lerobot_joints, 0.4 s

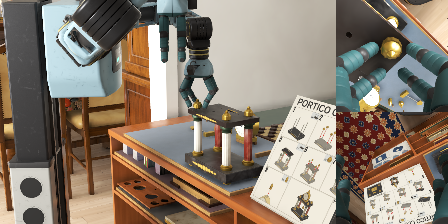R joints 129 72 -84 135 130 -110 -19, 268 -231 424, 0 0 -100, 0 100 0, 112, tips 19 -66 131, 19 66 131, -19 66 131, -19 -66 131. L joints 96 61 -101 135 -92 84 -127, 341 181 209, 0 0 -100, -94 35 0, 32, tips 18 25 131, 19 -24 131, -19 -15 129, -19 16 129. Torso joints 746. Base. Camera 276 -1463 603, -2 97 -25, 100 1 -2
{"right_j1.pos": 128.6, "right_j2.pos": 72.4, "right_j3.pos": -84.3, "right_j4.pos": 135.4, "right_j5.pos": 130.3, "right_j6.pos": -109.7, "right_j7.pos": -19.1, "right_grip.pos": 100, "right_thumb_x.pos": 18.6, "right_thumb_y.pos": -65.9, "right_thumb_z.pos": 131.1, "right_index_x.pos": 18.6, "right_index_y.pos": 65.7, "right_index_z.pos": 131.2, "right_middle_x.pos": -18.6, "right_middle_y.pos": 65.7, "right_middle_z.pos": 131.2, "right_ring_x.pos": -18.6, "right_ring_y.pos": -65.7, "right_ring_z.pos": 131.2, "left_j1.pos": 95.9, "left_j2.pos": 61.1, "left_j3.pos": -101.3, "left_j4.pos": 134.9, "left_j5.pos": -92.5, "left_j6.pos": 83.7, "left_j7.pos": -126.5, "left_grip.pos": 29, "left_thumb_x.pos": 18.1, "left_thumb_y.pos": 24.9, "left_thumb_z.pos": 130.6, "left_index_x.pos": 18.6, "left_index_y.pos": -23.8, "left_index_z.pos": 130.9, "left_middle_x.pos": -18.6, "left_middle_y.pos": -15.3, "left_middle_z.pos": 128.8, "left_ring_x.pos": -18.6, "left_ring_y.pos": 16.1, "left_ring_z.pos": 129.1, "t1.pos": 746.4, "forward.pos": 0.0, "left.pos": 0.0, "turn_left.pos": 0.0}

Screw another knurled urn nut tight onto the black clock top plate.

{"right_j1.pos": 128.9, "right_j2.pos": 72.1, "right_j3.pos": -84.0, "right_j4.pos": 134.9, "right_j5.pos": 130.7, "right_j6.pos": -110.0, "right_j7.pos": -19.0, "right_grip.pos": 100, "right_thumb_x.pos": 18.6, "right_thumb_y.pos": -65.8, "right_thumb_z.pos": 131.2, "right_index_x.pos": 18.6, "right_index_y.pos": 65.7, "right_index_z.pos": 131.2, "right_middle_x.pos": -18.6, "right_middle_y.pos": 65.7, "right_middle_z.pos": 131.2, "right_ring_x.pos": -18.6, "right_ring_y.pos": -65.7, "right_ring_z.pos": 131.2, "left_j1.pos": 96.4, "left_j2.pos": 62.0, "left_j3.pos": -101.2, "left_j4.pos": 138.4, "left_j5.pos": -92.1, "left_j6.pos": 84.1, "left_j7.pos": -67.8, "left_grip.pos": 28, "left_thumb_x.pos": 18.1, "left_thumb_y.pos": 23.8, "left_thumb_z.pos": 131.5, "left_index_x.pos": 18.6, "left_index_y.pos": -24.9, "left_index_z.pos": 130.9, "left_middle_x.pos": -18.6, "left_middle_y.pos": -23.3, "left_middle_z.pos": 130.8, "left_ring_x.pos": -18.6, "left_ring_y.pos": 24.3, "left_ring_z.pos": 130.6, "t1.pos": 743.0, "forward.pos": 0.0, "left.pos": 0.1, "turn_left.pos": 0.0}
